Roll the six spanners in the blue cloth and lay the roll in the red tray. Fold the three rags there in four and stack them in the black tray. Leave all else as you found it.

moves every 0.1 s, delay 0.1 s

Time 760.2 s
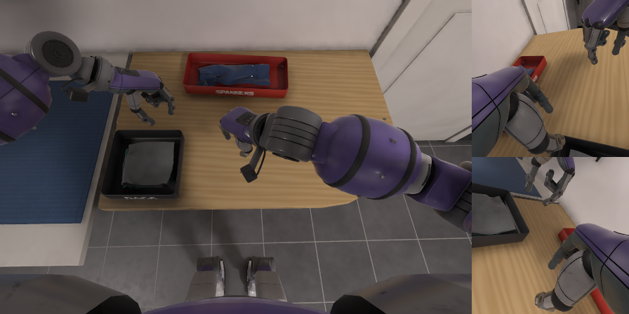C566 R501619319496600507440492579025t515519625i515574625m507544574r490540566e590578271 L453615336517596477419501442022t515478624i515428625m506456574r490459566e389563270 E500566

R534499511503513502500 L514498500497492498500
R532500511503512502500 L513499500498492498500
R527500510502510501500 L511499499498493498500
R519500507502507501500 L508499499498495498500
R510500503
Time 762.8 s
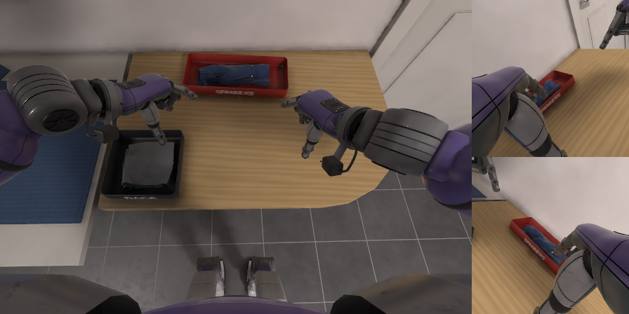C566 R529604319483597515466480592072t515488623i515606624m507544574r490540566e613559255 L467601325529596502448518416072t515512623i515395624m506456574r490459566e382560256 E500566

hold
hold
hold
hold
hold
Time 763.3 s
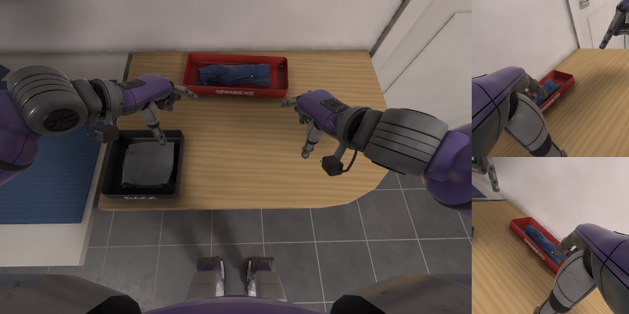C566 R529604319483597515466480592072t515488623i515606624m507544574r490540566e613559255 L467601325529596502448518416072t515512623i515395624m506456574r490459566e382560256 E500566

hold
hold
hold
hold
hold
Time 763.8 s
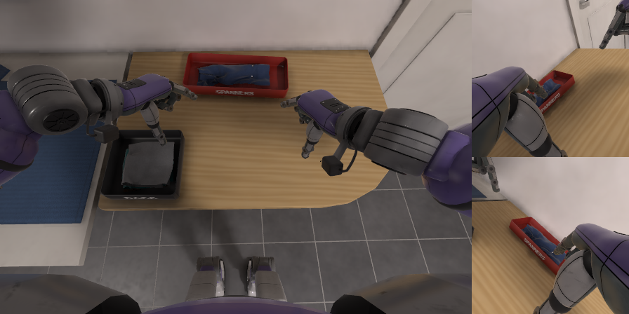C566 R529604319483597515466480592072t515488623i515606624m507544574r490540566e613559255 L467601325529596502448518416072t515512623i515395624m506456574r490459566e382560256 E500566

done
